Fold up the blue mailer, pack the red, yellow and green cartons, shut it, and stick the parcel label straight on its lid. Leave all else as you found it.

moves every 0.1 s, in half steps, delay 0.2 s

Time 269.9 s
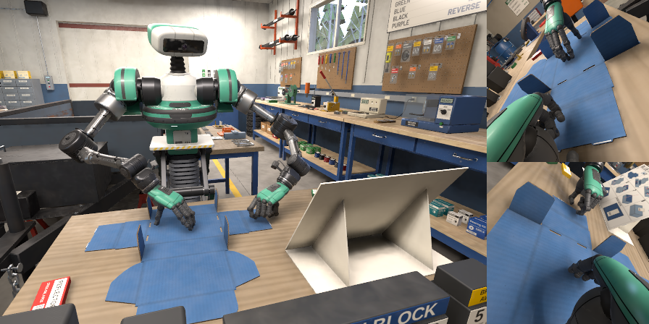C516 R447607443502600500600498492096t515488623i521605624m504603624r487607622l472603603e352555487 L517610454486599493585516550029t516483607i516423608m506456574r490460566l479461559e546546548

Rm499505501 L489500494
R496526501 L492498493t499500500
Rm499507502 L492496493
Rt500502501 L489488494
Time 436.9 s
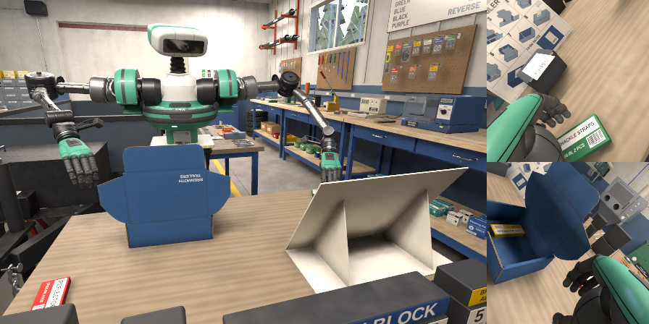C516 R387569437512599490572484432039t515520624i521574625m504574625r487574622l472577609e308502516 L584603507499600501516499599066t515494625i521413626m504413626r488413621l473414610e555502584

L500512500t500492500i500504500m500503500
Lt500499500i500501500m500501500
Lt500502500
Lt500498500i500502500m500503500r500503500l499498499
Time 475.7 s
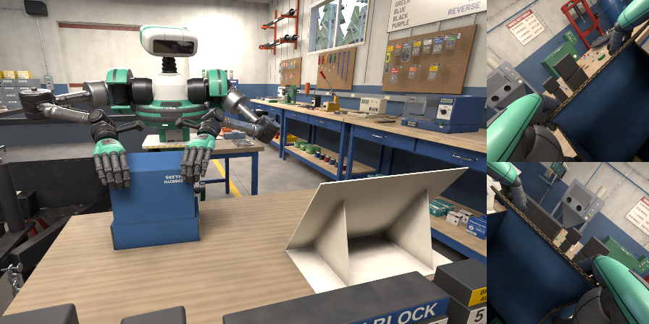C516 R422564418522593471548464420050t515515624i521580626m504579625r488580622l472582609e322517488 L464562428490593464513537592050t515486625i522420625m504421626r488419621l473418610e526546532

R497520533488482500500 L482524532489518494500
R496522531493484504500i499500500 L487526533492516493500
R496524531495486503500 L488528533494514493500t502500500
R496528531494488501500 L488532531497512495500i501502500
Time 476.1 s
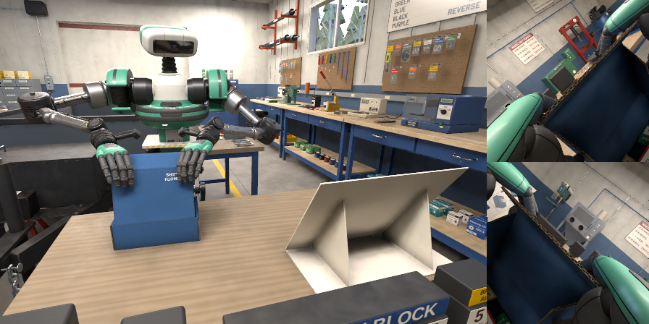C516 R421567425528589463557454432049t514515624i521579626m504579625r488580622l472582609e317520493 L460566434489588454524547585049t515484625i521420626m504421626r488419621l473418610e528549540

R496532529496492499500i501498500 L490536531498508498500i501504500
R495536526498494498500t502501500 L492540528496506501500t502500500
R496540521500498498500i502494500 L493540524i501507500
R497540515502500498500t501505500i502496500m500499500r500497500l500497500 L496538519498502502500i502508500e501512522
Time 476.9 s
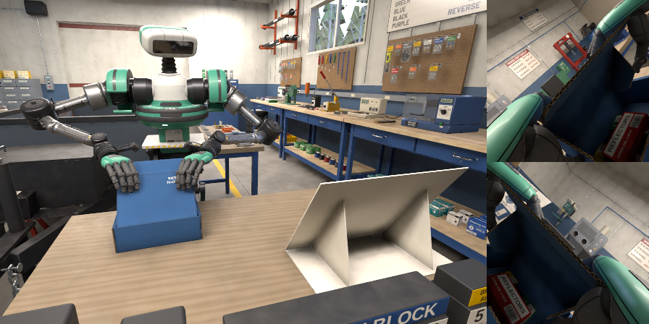C516 R418577436534584458562447442052t515518624i520588625m504582626r488578622l472579609e311527502 L457577444486585449532553579052t515486625i521416626m504421626r488420621l473418610e531552551

Rt500498501i501490500m500494499 Lt501495499i500506500m500502499
Rt499491503i501493500m500496499 Lt501502500i500504500m500501500
Rt499490502i501494500 Lt501504501i500503500m500499500
Rt500492501i500495500m500496499 Lt501504501i500502500
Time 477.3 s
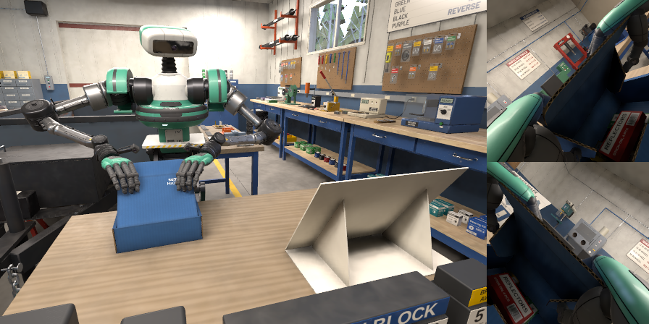C516 R418577436535584458561445442038t515530622i520586625m504581625r488577622l472579609e311528502 L457578445486585448532553578042t515476623i520416625m504423625r488423621l473421610e530552551

R504510497t501494501i500496500m500497500 L500506500t501503500i500501500
Rt502495501 Lt502502500m500499500
Ri500496500 Lt502502500i501501500
Rt502500500i500494500m501495499 Li501501500
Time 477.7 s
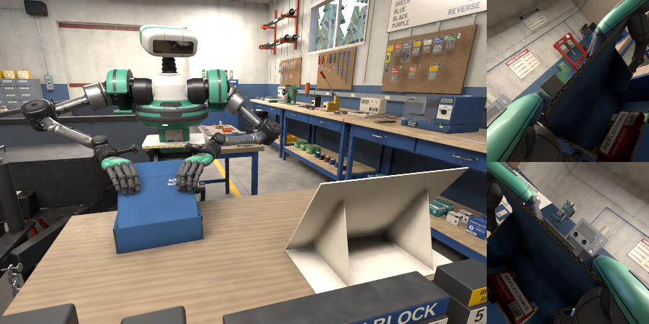C516 R418578436535584458561446442050t514520624i521587625m504582626r488577622l472579609e311528502 L457578445486585449532553579048t514482624i520416625m504422625r488423621l473421610e530552551

Rt501504499i500492500m501494499
Rt502507499i500489500m500493499
R499508494t501504499i500493500m500495499 Lt502499500
R481502490t500499500i500499500m500499500 Lt503498500i500503500
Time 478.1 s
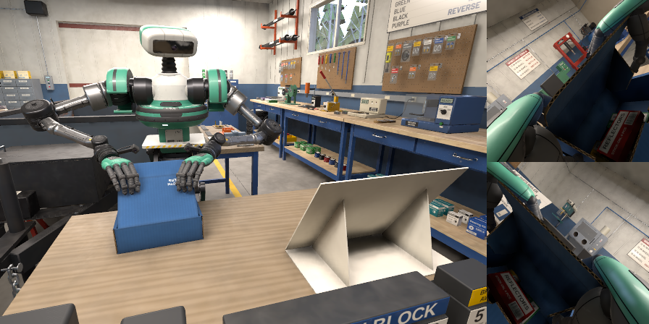C516 R418578436535584459561446442051t514518624i520588625m504582626r488577622l472579609e311528502 L457578445486585449532553579050t514484624i520415625m504422625r488423621l473421610e530552551

R462496485505502505500t499496501i500501500m500501500r500501500l500501500
R449486482t499496501i500502500m500502500r500502500l500502500 Lt502497500i500504500m500501500r500501500l500501500
R450472484507504503500t500497500i500503500m500502500r500503500l500503500 Lt500497500
R459450490511510504500t501497500i500503500m500502500r500503500l500503500 Lt498503500i500503500m500499500r500497500l500497500
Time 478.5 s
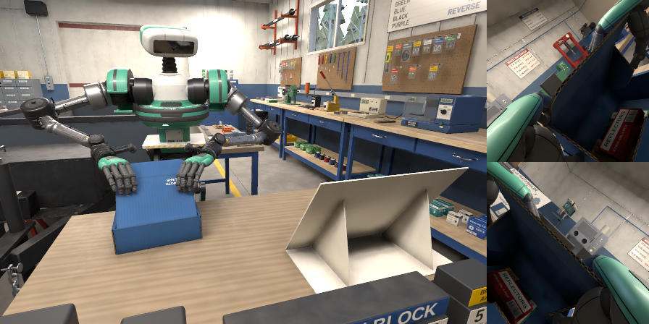C516 R414577434533585460562448441054t514517624i521589625m504583626r488577622l472579609e308524504 L458579445486585449532552579049t516483624i521417625m504422625r488423621l473421610e530552551

R473430497516512507500t501497500m500502500r500503500l500503500e488442502 Li501504500
R486420503519516510500t500495500i500499500m500501500r500505500l500505500 Lt499504500
R493422508520516510500t500495500i500498500r500505500l501503500
R496440511516512509500t500496500i500496500l500503500 Li501504500
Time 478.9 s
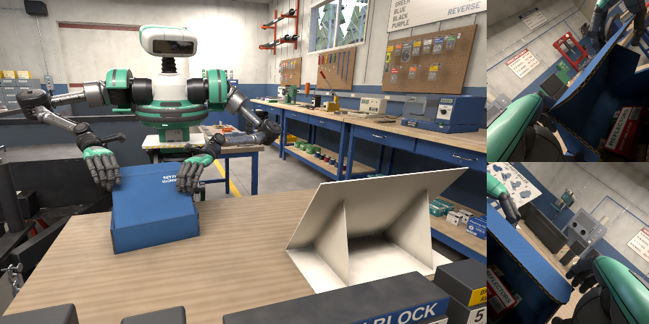C516 R405566432528589464559455433060t515513625i521592625m504586626r487581622l472583609e305514506 L457579445486585449532552579050t515484624i521419625m504421625r488421621l473419610e530553551

R497460507511506504500i500496500 L498500500500500500500
R501480504i500496500 Li500505500
R500494500t501499500
hold
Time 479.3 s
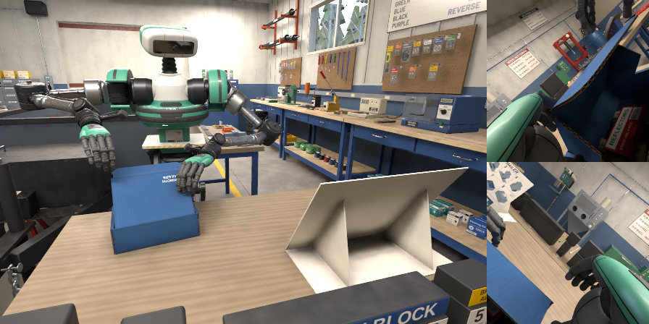C516 R405555434521593471556464425062t514509625i521588625m504586626r487585622l472587609e305510505 L457579445486585449532553579050t515485624i521419625m504421625r488421621l473419610e530553551

hold
R541494512507504505500t500501500r500499500l500499500 Li500504500
R579490525514506509500t500507500i500496500m500498499
R590494528515506511500t500501500i500498500e569490420
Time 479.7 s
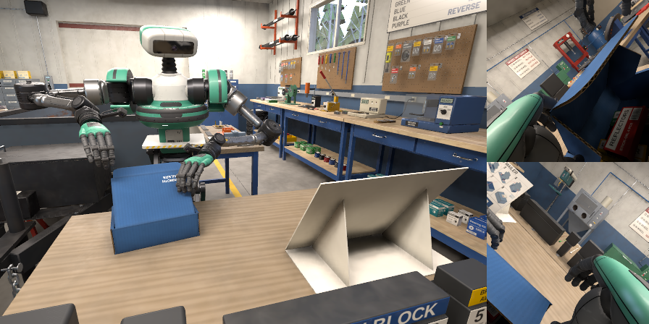C516 R407554435520594474555467423062t515509625i521586625m504586626r487585622l472587609e307510503 L457579445486585449532553579050t515486624i521420625m504421625r488421621l473419610e530553551

R574506521512504510500t500506500i500496500m500497500r500499500l500499500
R542524516507502505500t500498500i501500500m500499500
R514540509505500503500 Li500504500
R501546504507500503500i500501500
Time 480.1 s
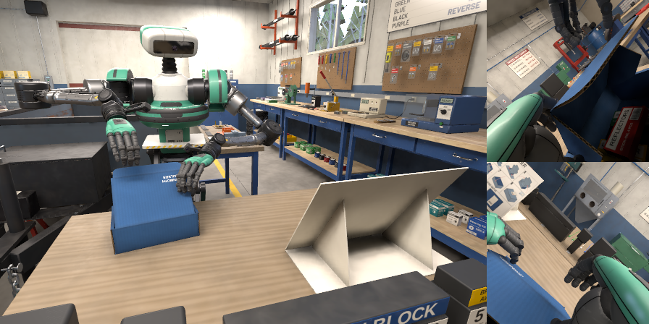C516 R422556440513597482555478419054t515513625i521582625m504583625r488584622l472586610e319509490 L457579445486585449532553579050t515486624i521421625m504421625r488421621l473419610e530553551

R500544500509500506500
R503542493512500508500 L502502500
R507540486514500509500
R510538481514500509500 Li501501500
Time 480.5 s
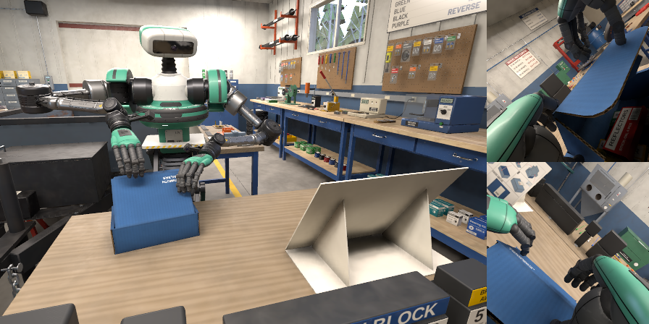C516 R422565440509599488555485418057t516510625i521583625m504583625r488584622l472585610e322512488 L457579445486585449532552579049t515486624i521423625m504421625r488421621l473419610e530553551

R510534480512500510500
R508526480508500507500 Li500498500
R507520482
R504512489t499504499 Li499497500
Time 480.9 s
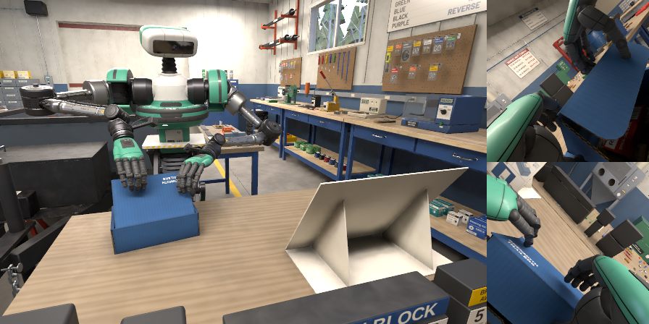C516 R424572437502600497556497417061t515507624i521583625m504583625r488584622l472586610e328513483 L457579445486585449532552579048t515486624i522423625m504421625r488421621l473419610e530553551

Rt499505499
Rt499505500 Li500499500
R500500498t499506500
hold
Rt500503500i500497500m500497500r500497500l500498500
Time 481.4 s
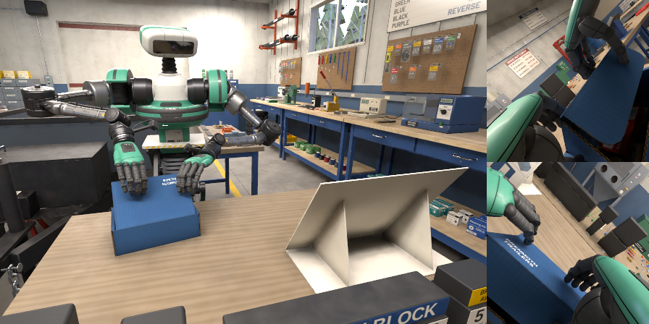C516 R424573436502600498556497417060t515508624i521583625m504583625r488584622l472586610e329514483 L457579445486585449532552579050t515486624i521421625m504421625r488421621l473419610e530553551

R498506500495498495500t501507500m500499500r500494500l500494500e491498506
R499512504490496492500t501509500i500496500m500499500r500494500
R497518505488496492500i500498500
R498520502488498492500t501509500i500497500m500498500r500497500l500498500
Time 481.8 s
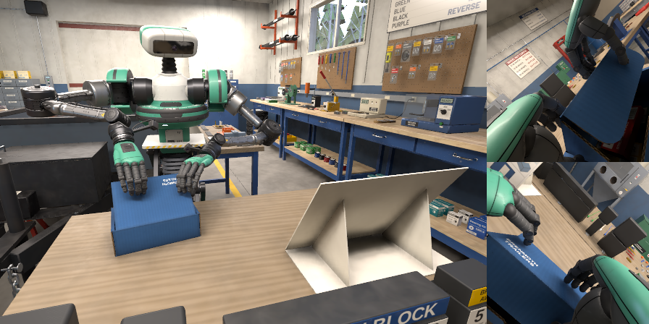C516 R424574436504600495556494418057t515509624i521580625m504582625r488580622l472581610e327514484 L457579445486585449532553579050t515486624i521421625m504421625r488421621l473419610e530553551

R500520500488500492500i500497500m500497500r500497500l500498500
R500522500491500494500t500507500i500496500
R500520502i500497500
R498520502500500498500
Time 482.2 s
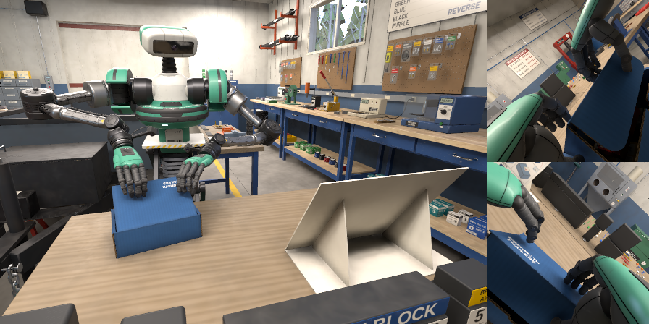C516 R424577436509599487557484419051t515513624i521579625m504580625r488576622l472578610e325517486 L457579445486585449532553579050t515486624i521421625m504421625r488421621l473419610e530553551

R498520500502500500500t500506500i500499500m500501500
R500518500504500501500t500504500
R500520500505500503500t500503500i501500500
R498524502i500499500
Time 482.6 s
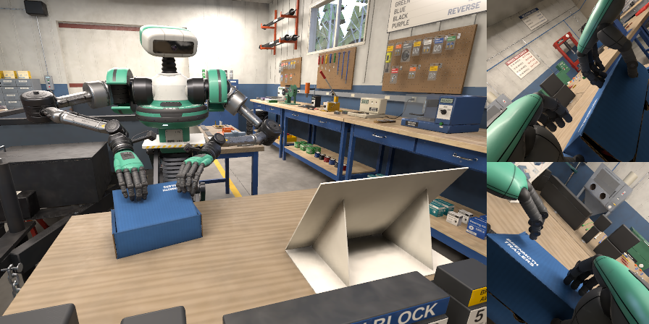C516 R424580437511598486557482420052t515512624i521579625m504580625r488575622l472578610e324519487 L457579445486585449532553579050t515486624i521421625m504421625r488421621l473419610e530553551

R497528505t500502500i501500500r500502500l500501500
R495532507t501500500i500502500m500501501r500506500l500505500
R494536509507500505500t500498500i500503501m500502501r500509500l501508500
R492540512t500498500m500502501l501505500
